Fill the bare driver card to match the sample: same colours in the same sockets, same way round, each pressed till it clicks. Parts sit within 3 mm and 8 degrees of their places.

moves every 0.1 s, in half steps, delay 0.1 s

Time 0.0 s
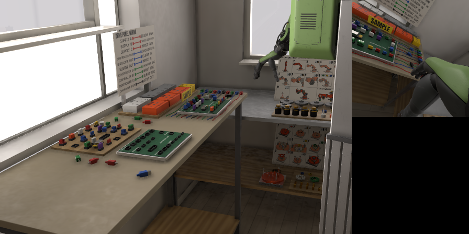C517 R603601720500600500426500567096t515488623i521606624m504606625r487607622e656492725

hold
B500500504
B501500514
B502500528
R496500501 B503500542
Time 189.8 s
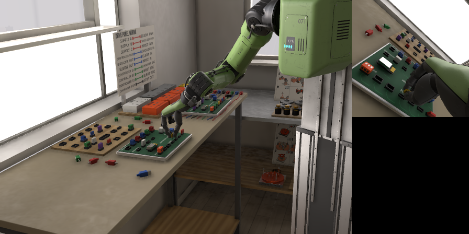C517 R490622591499600510408495539000t515539624i524553625m506555625r490543555e551575642

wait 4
R498500498
hold
hold
hold
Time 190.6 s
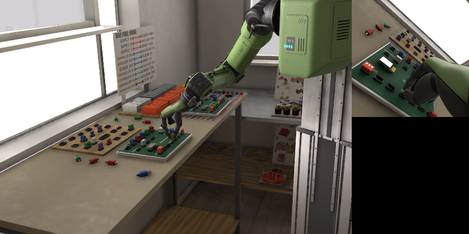C517 R490622591499600510408495539000t515539624i524553625m506555625r490543555e551575641

R502490500500504502500
R502478500500506502500
R500468500503510503500
R500464500503512503500
R500470500501510504500
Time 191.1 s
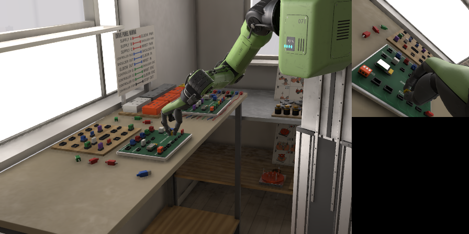C517 R490618591498599510410494542000t515539624i524553625m506555625r490543555e550575641

R502480500500506502500
hold
R500496500
hold
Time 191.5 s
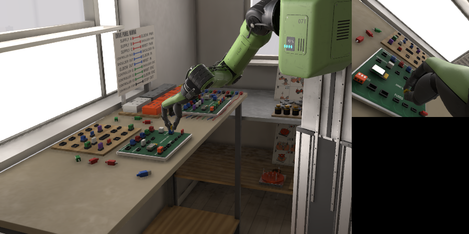C517 R490613591496599511412492547000t515539624i524553625m506555625r490543555e548576640

hold
R500502500
R500510500500500500500e500510500
R500526500e500526500
R500540500e500540500
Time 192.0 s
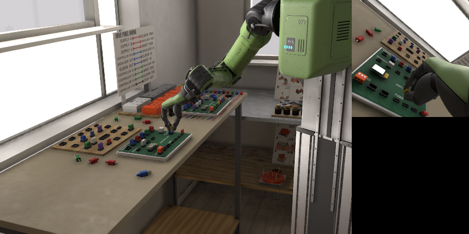C517 R490615591496599511412492547000t515539624i524553625m506555625r490543555e548576640

R500542500e500544500
R502532500e500536500
hold
Rt502518493m500492496
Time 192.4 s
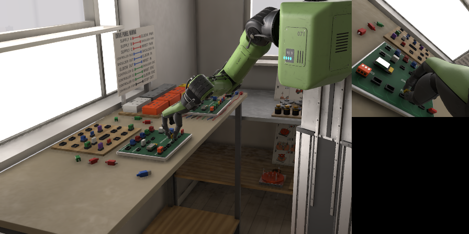C517 R490622591496599511412492547000t515539624i524553625m506555625r490543555e548584640

R500500500
hold
hold
R498504500502504498500
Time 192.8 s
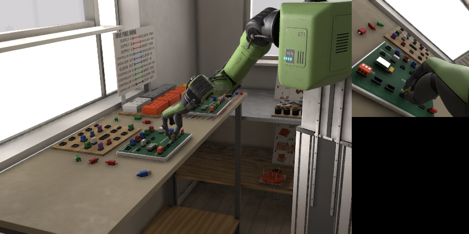C517 R490622591496599511412492547000t515539624i524553625m506555625r490543555e548585640

R498508500503506495500
R498510498501504496500
R500508500
hold
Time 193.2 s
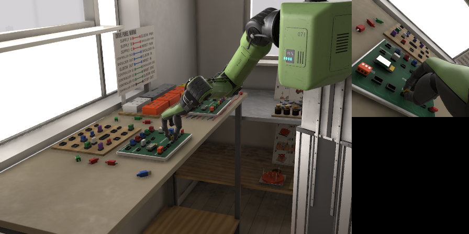C517 R490624591499599512413493549000t514539624i524553625m506555625r490543555e548587638

hold
R498504500
hold
R500506502t503520492i497489496m499491495
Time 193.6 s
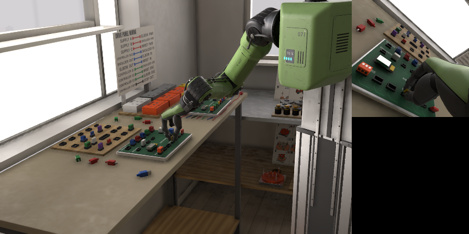C517 R490624591499599512413494549000t514539624i524553625m506555625r490543555e548587638

R499510504t504522491i497488495m499490495
R499514504500500498500
R499518504m500489495
R499518504t504523490
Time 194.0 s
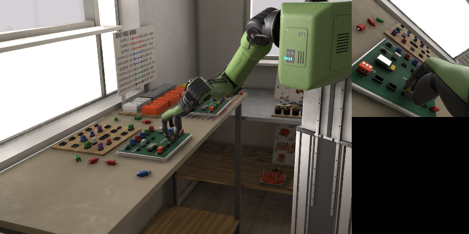C517 R490625591500599512413494549000t514539624i524553625m506555625r490543555e548587638

R499514504
R499512504
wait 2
R498506502t502512496i498494498m499495498
R498502500t500500501i500499500m500499500
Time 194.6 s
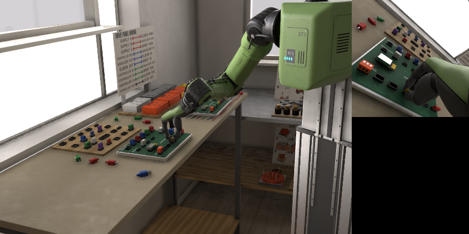C517 R490626591500599511413494549000t515539624i524553625m508555625r490543555e549587638

Rt500498500i500501500m500501500
Rt500498500i500503500m500503500
Rt500497499i500505500m500504499
Rt501496500i500507500m500505500r500499503
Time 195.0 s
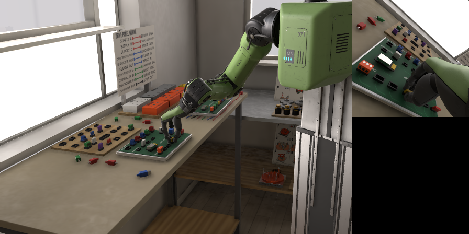C517 R490626591500599511413495549004t514536625i524554626m508557625r490543555e549588637

Rt501495500m499503500r500498506
R500498500t501498500r500497507
R500490500i499501500r500498506e500490502
R500474500m499500500r500499504e500474500
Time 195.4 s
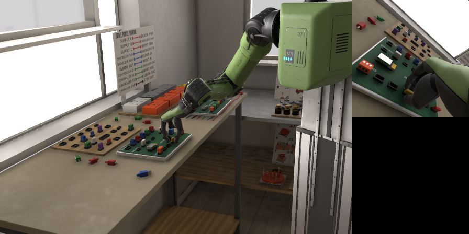C517 R490626591500599511413495549014t515532624i524561626m507561625r490541561e549587638

R500456500r500500503e498460500
R500446500e496452501
R500444500e496450501
R500448500e498452500
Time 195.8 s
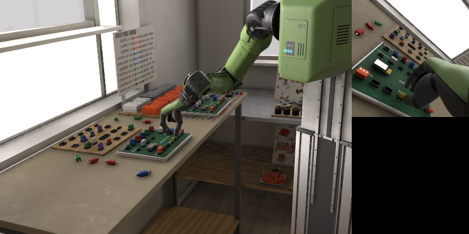C517 R490618591500599512413494549014t515532624i523561626m506561625r490540565e548580638

R500458502e502454502
R500476502e504464501
hold
hold
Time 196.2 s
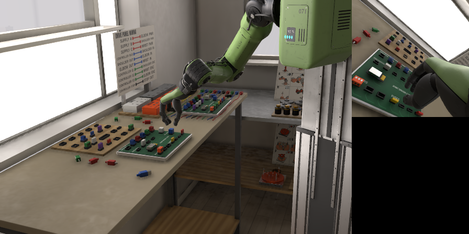C517 R490609591500599512413494549014t515532624i523561626m506561625r490540566e549571638

hold
hold
hold
R487500497t500495500i500505500m500505500
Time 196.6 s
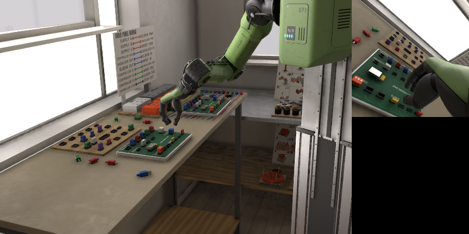C517 R490609591500599511413494549014t515532624i523561626m506561625r490540566e549571638

R472502496
R456506496502498502500
R439508495
R423510493502498502500
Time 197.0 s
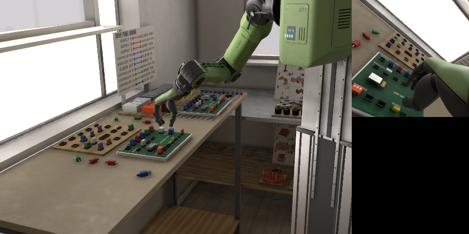C517 R483610590500599512413494548023t515528624i523566626m506566625r490540566e547572635

R408510490502498502500
R399510490502496500500
R393512491500496500500
R392512492500496498500
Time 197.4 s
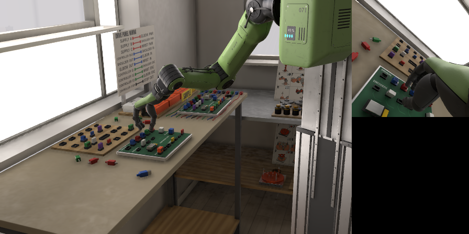C517 R464613588500599514412494547023t515527624i523566626m506566625r490540566e538577626

R392512492498496498500
R392512492498494498500
R394512493496494499500
R404512493496494501500
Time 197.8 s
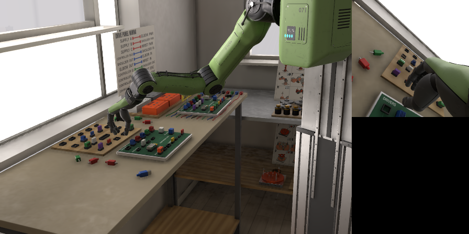C517 R442616586502599512410496544023t515527624i523566626m506566625r490540566e527578613

R417512496495494503500
R440518497497494503500
R463520500498496500500
R482522502500498498500
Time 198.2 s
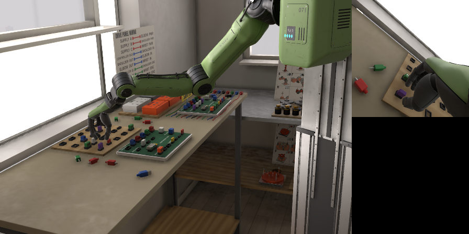C517 R426619585502600509408498540023t515527624i523566626m506566625r490540566e517575602

R494518501500500498500
R500510500500500498500
hold
hold
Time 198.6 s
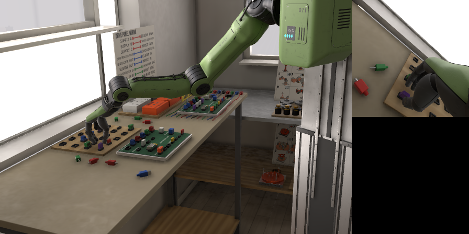C517 R425622585503600509408500540023t515527624i523566626m506566625r490540566e515575599

hold
hold
hold
R500500502
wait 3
R502516500500496500500t500505500i500494500m500495500
R504528499500494500500
R504524499i500494500m500495500
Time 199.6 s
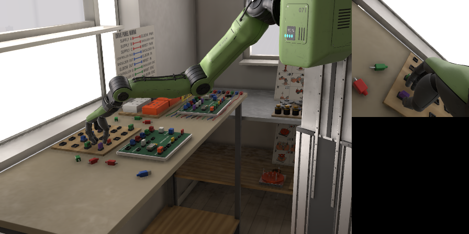C517 R425623585503600509408499539021t515528624i523565626m506565625r490540566e516575600

Rt500504500i500494500m500495500
Ri500494500m500495500
R500498498t500504500i500494500m500495500
R500494498t500504500i500498499m500495500
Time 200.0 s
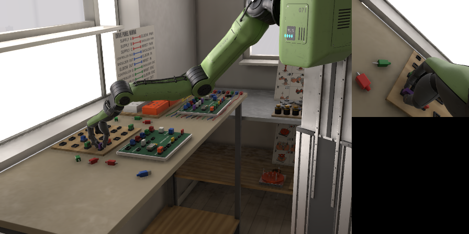C517 R425626585503600509407500537008t515534624i524557626m506558625r490540566e516576599

R500488500t500501500i500497499m500499500
R500482500t500507498i499495498m500497498
R500478500502500502500t501513495i498492497m500495496r500500497
R502472498t502518493i498491496m499492495
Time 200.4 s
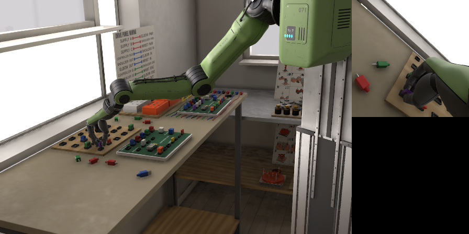C517 R425624585503600509407499538006t515534625i524555626m506556626r490540566e516575600

R506466499502502502500i498491497m499492496r500500497
R517458494502502502500i498491497r500500497
R533452491502502502500
R556452483504500501500i498490496r500500497
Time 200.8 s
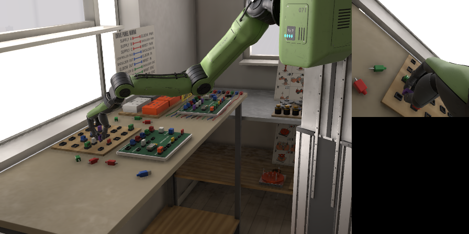C517 R427617585502599511408497538004t515536624i524555626m506556625r490540562e516575602

R573454479504500499500
R585456475r500501497
R586456474500502500500
R581460476498502500500
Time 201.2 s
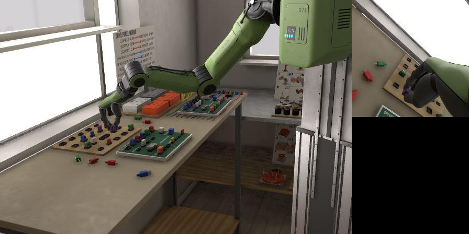C517 R440607581501599513408496539004t515536624i524554626m506556625r490540559e522577608

R573464479498502500500r500501499
R560470482498500500500
R546478487498500500500
R531486491r500501499
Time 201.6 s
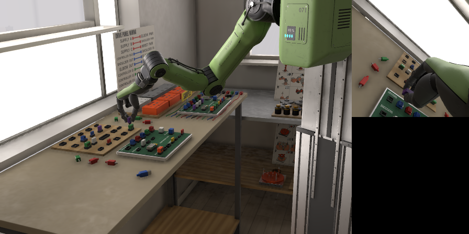C517 R455600577499599512408495539004t515536624i524554626m506556625r490542557e527579612

R519490494
R509496494
hold
hold
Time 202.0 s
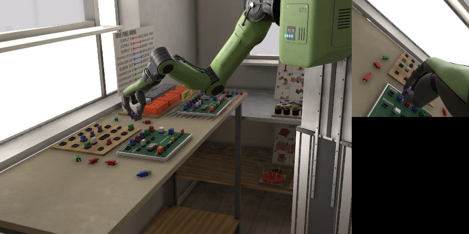C517 R460597576499599511408495539004t515536624i524554626m506556625r490543556e528579613

hold
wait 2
R500508500e500508500
R500522500e500524500
R500540500e500540500
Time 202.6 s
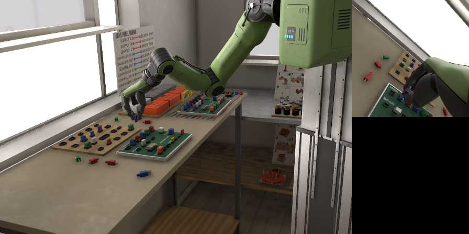C517 R460599576500599511408495539004t515536624i524554626m506556625r490543556e528580612

R500550498e502548502
R500558498e507550503
R500558500e507550503
R502550500t503516494e502548502
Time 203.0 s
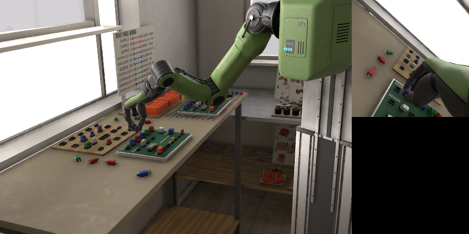C517 R460610576500599511408496539004t515536624i524554626m506556625r490543556e529589613

R502546498e500546500
R500544498e500546500
R500538498e496544499
R500522498e496530499
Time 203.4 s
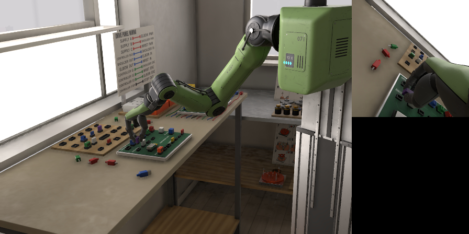C517 R460619576500599511408496539004t515536624i524554626m506556625r490543556e529599613

hold
hold
hold
hold
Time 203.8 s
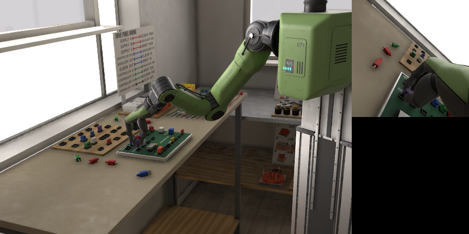C517 R460621575500599511408495539004t515536624i524554626m506556625r490543556e528603612

hold
R500508502496508501500
R499512504494514499500
R501514504496512499500
R500512502
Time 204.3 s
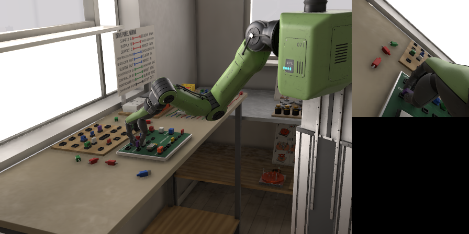C517 R460622576500600509410496544004t515536624i524554626m506556625r490543556e529603612

hold
R500506500500500500500
hold
hold
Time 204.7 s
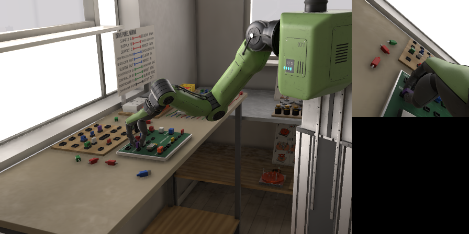C517 R460623576500600508411497546003t515536624i524554625m506556625r490543556e529603612

R501510504t504519493i497489495m499490495
R501516504t504521492i497488495m499489495
R503520503
R503522503500500498500
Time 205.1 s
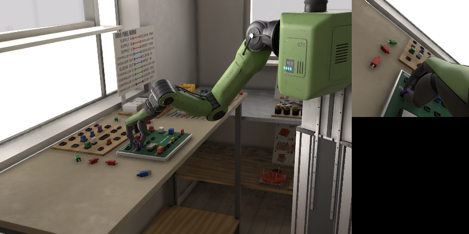C517 R460624576500600507411496546003t515536624i524554625m505555625r490543556e529603612

R501520504i496487495
hold
hold
R498510502t502511497i499493498m500495498
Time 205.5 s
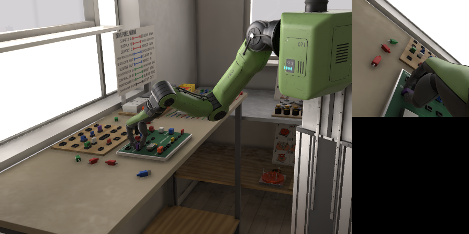C517 R460625576500600507411497546003t515536623i524554626m505555625r490543556e530603613

R498504500t501500500i501500500m500499500
R498504500t500499500i500502500m500501500
Rt500498500i500503500m500503500
Rt501497500i500504500m500504500
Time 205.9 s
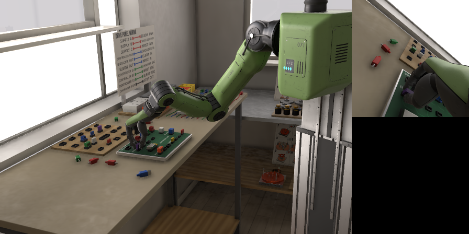C517 R460625576500600507411497546006t515534624i525555626m505556625r490543556e529604612

Ri500504500m500504500
Rt500498500
Rt500499500i500505500m500503500r500499504
R500494500m501502500r500499505
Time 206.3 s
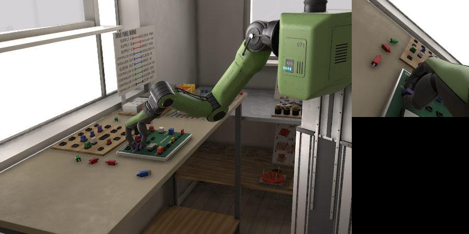C517 R460625576501600507411497546013t515531624i524559626m505560625r490543556e530604612

R500480500m501502500r500499505e500482500
R500464500r500499505e500464500
R500454500r500499505e500454500
R502456500e502456502
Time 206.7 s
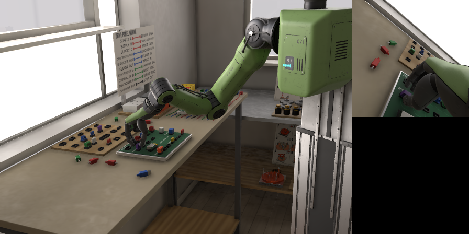C517 R460621576501600507411497546017t515531624i524563626m506563625r490541562e529600612

R500466500e502462502
R500482500e502478502
hold
hold
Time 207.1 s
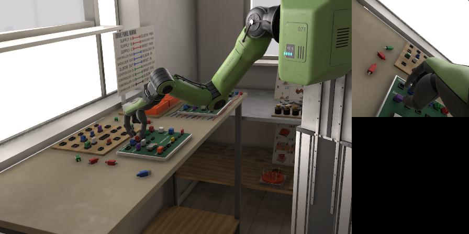C517 R460614576501600507411497546017t515531624i524563626m506563625r490541566e530592612

R491500504502500500500t500496500i499503499m500504500
R478500511504500499500
R463502519508498498500
R450504526509498496500
